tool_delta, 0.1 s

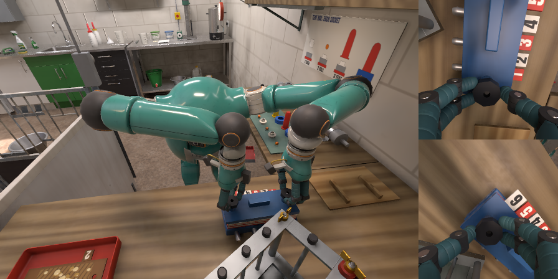R 39 449 318, 1 100 0, 55 -1 84, 26, tips 0 -22 145, 12 21 146, -12 22 146. L 198 450 340, 0 100 1, -19 0 98, 26, tips 0 22 145, 12 -21 146, -12 -22 146. Base. Camera 552, -3 60 80, 100 5 0

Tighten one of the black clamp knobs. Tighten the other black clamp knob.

R500502500500499556485t500510497i500493498m500492498 L499500499500500556485t500490497i500508498m500509497 B500500500
